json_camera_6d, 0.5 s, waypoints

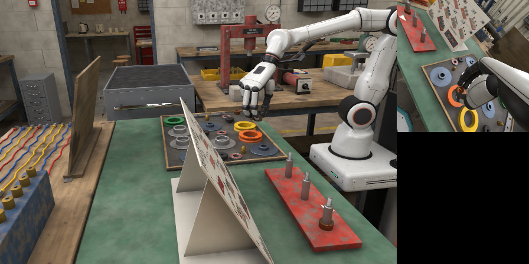R 232 -68 1187, 5 92 39, -78 27 -56, 21, tips 22 46 176, 34 88 177, 9 89 177, -14 62 79, -31 60 72. Base. Camera 501, -3 -93 -37
{"arm": {"position": [0.232, -0.068, 1.187], "rotation": [0.621, 0.279, -0.732, -0.782, 0.275, -0.559], "gripper": 0.021, "thumb": [0.022, 0.046, 0.176], "index": [0.034, 0.088, 0.177], "middle": [0.009, 0.089, 0.177], "ring": [-0.014, 0.062, 0.079], "little": [-0.031, 0.060, 0.072]}, "base": [0.000, 0.000, 0.000]}

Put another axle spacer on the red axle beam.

{"arm": {"position": [0.256, -0.014, 1.002], "rotation": [0.352, 0.349, -0.868, -0.935, 0.162, -0.314], "gripper": 0.007, "thumb": [0.023, 0.072, 0.167], "index": [0.032, 0.077, 0.173], "middle": [0.008, 0.075, 0.171], "ring": [-0.014, 0.062, 0.079], "little": [-0.030, 0.059, 0.073]}, "base": [0.000, 0.000, 0.000]}
